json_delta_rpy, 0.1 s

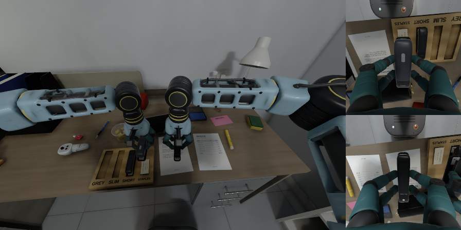R 402 -16 161, -1 0 -100, 0 100 0, 18, tips 18 -17 130, 19 18 131, -19 18 131, -19 -17 131. L 414 124 141, 0 0 -100, 0 100 0, 26, tips 19 21 130, 19 -21 131, -19 -22 131, -19 22 130. Base. Head 0 42. Camera 138 1 542, 74 0 -67, 0 -100 0

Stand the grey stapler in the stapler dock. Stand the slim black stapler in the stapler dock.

{"right": {"grip": 0.03}, "left": {"grip": 0.11}, "base": {"forward": -2.8, "left": 26.4, "turn_left": 1.0}}
